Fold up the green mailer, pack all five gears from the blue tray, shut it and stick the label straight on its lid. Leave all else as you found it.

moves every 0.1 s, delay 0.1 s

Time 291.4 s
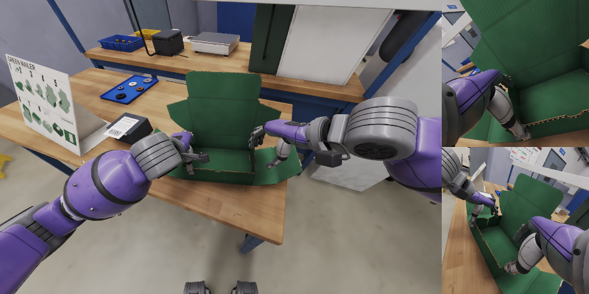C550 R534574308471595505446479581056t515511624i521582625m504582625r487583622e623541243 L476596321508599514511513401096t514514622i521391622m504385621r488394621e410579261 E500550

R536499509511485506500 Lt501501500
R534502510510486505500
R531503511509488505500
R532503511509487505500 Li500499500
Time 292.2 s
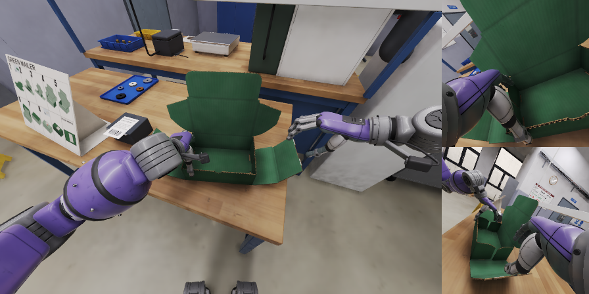C550 R562575316452586517425450544057t515511624i521583625m504583625r487583622e626533232 L476596321508599514511513402096t515516621i521389621m505385621r488394621e410579261 E500550

R535503511511484505500
R527503508508488504500
R513502505504494502500e497508509 Lm500504501
L499504501497500500500
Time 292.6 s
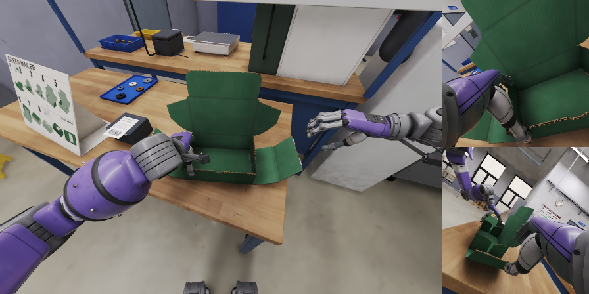C550 R573575320444581518423441525057t515511624i521583625m504583625r487583622e624539237 L476596321508599514511513402096t515516621i521389621m504384621r488394621e410579261 E500550

hold
hold
L500503502
R501504500500499501500
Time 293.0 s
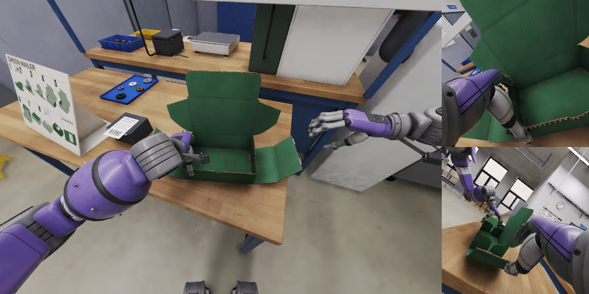C550 R573576320444581518423441525057t515511624i521583625m504583625r487583622e624539237 L476596321508599514511513401096t515516621i521389621m505383621r488394621e410579261 E500550

R505519500501495505500
R510536501502492509500e486540516
R511545502502490511500e477554522
R508547501502490511500e469556525
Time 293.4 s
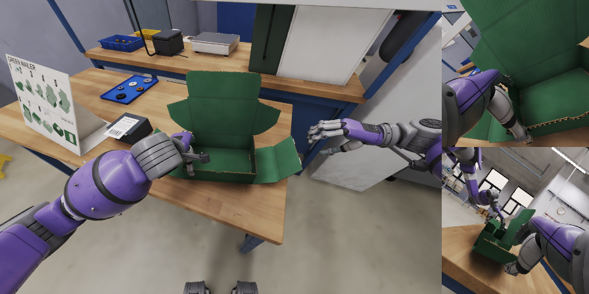C550 R576590320432572513429431514057t515511624i521583625m504583625r487583622e619553243 L476596321508599514511513401096t515516621i521389621m504384621r488394621e410579261 E500550

R495545501502492508500e469547524
R484539502501495505500
R486524502500497502500
hold
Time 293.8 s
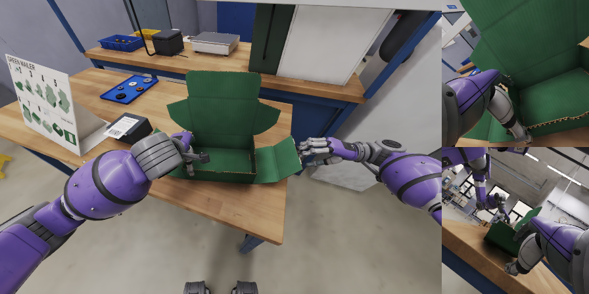C550 R572602320426567509434425508057t515511624i521583625m504583625r487583622e608567250 L476596321508599514511513401096t515516621i521389621m505384621r488394621e410579261 E500550

hold
hold
R492496501
R483490501e500505493
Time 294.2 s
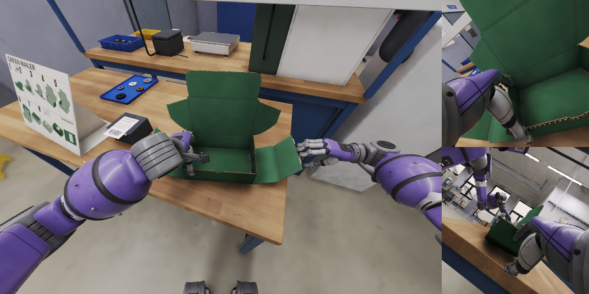C550 R570601320426567509433426508057t515511624i521583625m504583625r487583622e609567250 L476596321508599514511513401096t515516621i521389621m504384621r488394621e410579261 E500550

R476482502
R472477503500500499500
R471477503
R470481503500500499500
